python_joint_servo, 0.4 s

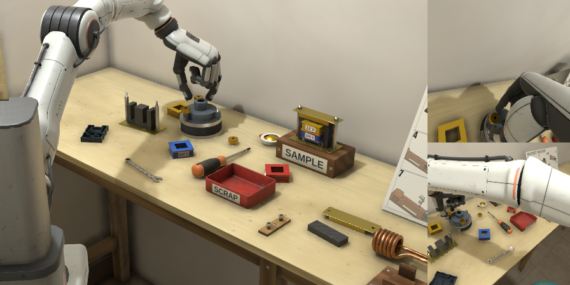R joints 21 44 57 -62 86 61, 712 -376 87, 2 0 -100, -13 -99 -1, 17, tips 21 40 176, 21 95 178, 9 61 97, -14 56 88, -31 56 79. Torso joints 371. Base. Camera -1066 -263 799, 90 -8 -43, -8 -100 1
arm.servo_j([0.361, 0.770, 0.987, -1.086, 1.504, 1.069])
arm.gripper.move(0.017)
arm.move_thumb(0.021, 0.040, 0.176)
arm.move_index(0.021, 0.095, 0.178)
arm.move_middle(0.009, 0.061, 0.097)
arm.move_ring(-0.014, 0.056, 0.088)
arm.move_little(-0.031, 0.056, 0.079)
torso.move(0.371)
base.move(0.000, 0.000, 0.000)

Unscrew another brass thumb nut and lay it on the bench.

arm.servo_j([0.348, 1.020, 0.558, -1.294, 1.998, 1.018])
arm.move_thumb(0.021, 0.038, 0.177)
arm.move_index(0.021, 0.094, 0.177)
arm.move_middle(0.009, 0.060, 0.102)
arm.move_ring(-0.014, 0.056, 0.093)
arm.move_little(-0.030, 0.056, 0.084)
base.move(0.000, 0.000, 0.001)
